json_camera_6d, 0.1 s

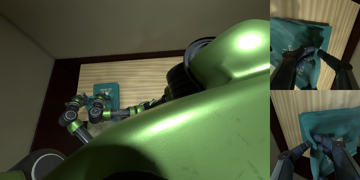R -239 57 724, -5 -6 100, 10 99 6, 1, tips 0 -13 145, 12 4 147, -12 6 146. L -386 72 717, -4 -6 100, -10 -99 -6, 1, tips 0 12 144, 12 -7 146, -12 -6 146. Base. Camera 975, 0 -36 -93
{"right": {"position": [-0.239, 0.057, 0.724], "rotation": [0.994, -0.103, 0.041, 0.100, 0.993, 0.065], "gripper": 0.001, "thumb": [0.000, -0.013, 0.145], "index": [0.012, 0.004, 0.147], "middle": [-0.012, 0.006, 0.146]}, "left": {"position": [-0.386, 0.072, 0.717], "rotation": [-0.994, 0.102, -0.039, -0.100, -0.993, -0.061], "gripper": 0.001, "thumb": [0.000, 0.012, 0.144], "index": [0.012, -0.007, 0.146], "middle": [-0.012, -0.006, 0.146]}, "base": [0.000, 0.000, 0.000]}

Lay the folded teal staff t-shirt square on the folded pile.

{"right": {"position": [-0.241, 0.047, 0.744], "rotation": [0.994, -0.103, 0.042, 0.101, 0.994, 0.047], "gripper": 0.000, "thumb": [0.000, 0.006, 0.136], "index": [0.012, -0.012, 0.139], "middle": [-0.012, -0.007, 0.140]}, "left": {"position": [-0.387, 0.062, 0.739], "rotation": [-0.994, 0.102, -0.038, -0.100, -0.994, -0.052], "gripper": 0.000, "thumb": [0.000, -0.005, 0.136], "index": [0.012, 0.008, 0.139], "middle": [-0.012, 0.007, 0.139]}, "base": [0.000, 0.000, 0.000]}
